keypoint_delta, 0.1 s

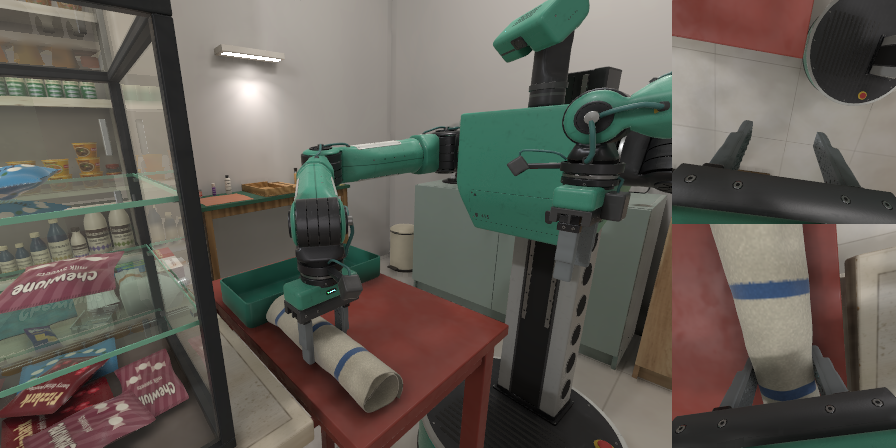R -28 327 449, 1 100 0, -79 0 -61, 55. L 348 196 444, -1 100 0, 78 1 62, 70. Camera 347, -1 26 97, 100 3 0

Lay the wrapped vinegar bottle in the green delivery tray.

R500498500493500496506500505 L500500500
